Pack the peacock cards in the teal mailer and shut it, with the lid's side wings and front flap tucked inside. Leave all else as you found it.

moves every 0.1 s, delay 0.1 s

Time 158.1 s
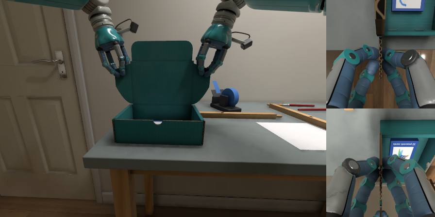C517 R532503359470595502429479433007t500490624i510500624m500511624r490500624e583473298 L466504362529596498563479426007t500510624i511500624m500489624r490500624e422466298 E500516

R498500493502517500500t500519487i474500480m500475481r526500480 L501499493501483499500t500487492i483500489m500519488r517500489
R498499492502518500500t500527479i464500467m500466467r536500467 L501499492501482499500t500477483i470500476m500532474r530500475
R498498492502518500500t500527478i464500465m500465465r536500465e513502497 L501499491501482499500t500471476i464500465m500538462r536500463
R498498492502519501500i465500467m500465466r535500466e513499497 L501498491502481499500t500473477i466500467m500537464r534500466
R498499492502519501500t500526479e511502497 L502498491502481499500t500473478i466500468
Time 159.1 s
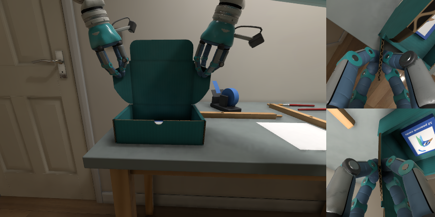C517 R530504352478594527403480488002t500493622i507500622m500508623r493500622e596477295 L468505355525594524595481477002t500507622i507500622m500492623r494500623e402465293 E500516

R495500491505518502500 L504500490504481497500
R495501491505518502500 L505500490505482496500
R494502492506518503500 L505501491505482496500
R494502492507518503500 L505502491505482496500
R494502492506518503500 L505502491505482495500
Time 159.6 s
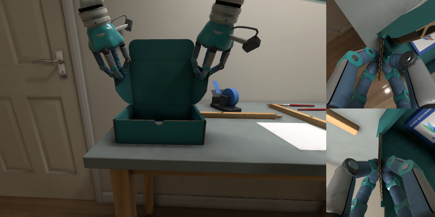C517 R528505348486590542405476520002t500493622i507500622m500508623r493500622e597479294 L470506351518590540597476509002t500507622i507500622m500492623r494500623e399463291 E500516

R493502492506518503500 L505502491505483495500
R494502492507517504500 L506502491505483495500
R494503492507517504500 L506503492506483495500
R494503492507517505500 L506503492507483494500
R493503493508517505500t500526480i465499467m500465465r535499466 L505504492507483493500
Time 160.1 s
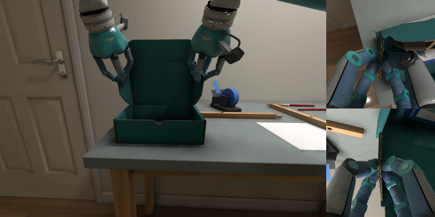C517 R525507344496583555418465546002t500493622i507500622m500508623r493500622e594482295 L472507347510583554587466536002t500507622i507500622m500492623r494500623e399464291 E500516

R493504493509516505500 L506504492507484493500
R494504493509516506500 L506505493507484493500
R494505493509515505500 L505506492508485493500
R495507492511512504500e489506502 L504508490511488494500
R496509490514508502500 L502510489514492495500e506512503
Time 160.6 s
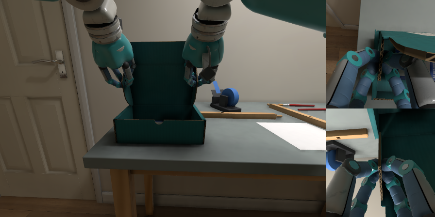C517 R522509341506574567440449561001t500493622i507500622m500508623r493500622e589486296 L474510343501574567567449554002t500507623i507500622m500492623r494500623e403467293 E500516

R498512488517504500500 L501513488516496497500e503513502
R500513488518499497500 L499514489517501500500
R502513490516495494500 L498513491516506504500
R503511493512493492500 L497511492514508507500
R503508495509493491500 L496508494510507507500
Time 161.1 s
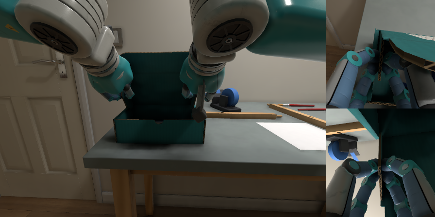C516 R522516335508551586441433546001t500493622i507500622m500508623r493500622e589491296 L474516338501551586564434539002t500507622i507500622m500492623r494500623e403474294 E500516

R502506496507493491500 L498507495508507506500e501492500
R502504496506494493500 L498505496507506506500e509471502
L498503497t500474479i466499468m500537464r534499466e511472502
R501500500501500498500 Le505487501
hold
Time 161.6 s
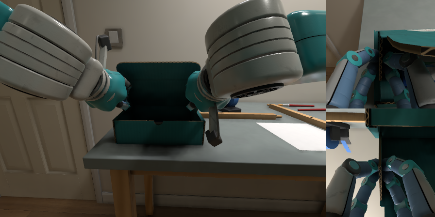C516 R522519333503539592429436530001t500493622i507500622m500507623r493500622e592491295 L473520336506538592574436522001t500507622i508500622m500492623r493500623e405467294 E500516

R500498500
hold
Rt500525480i465499467m500465464r535499466 L500499499500500500500
Ri465499467r535499466
Ri465499467r535499466
